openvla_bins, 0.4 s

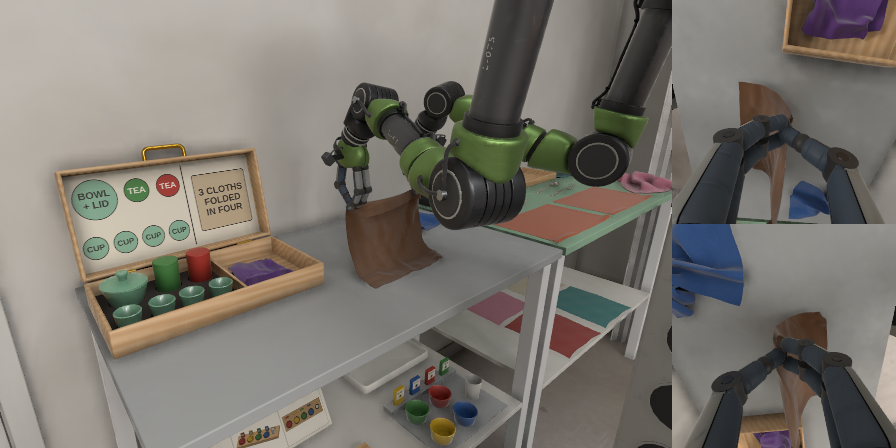R 213 -94 1108, 2 95 32, 59 25 -77, 0, tips 0 -7 146, 12 5 147, -12 5 146. L 36 -47 978, 2 95 32, -64 -24 73, 0, tips 0 3 142, 12 -5 145, -12 -5 145. Base. Camera 1290, -1 -95 -32

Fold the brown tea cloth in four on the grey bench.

111 136 152 128 128 128 0 128 128 128 128 128 128 128 128 128 111 137 152 128 128 128 0 128 128 128 128 128 128 128 128 128 128 128 128
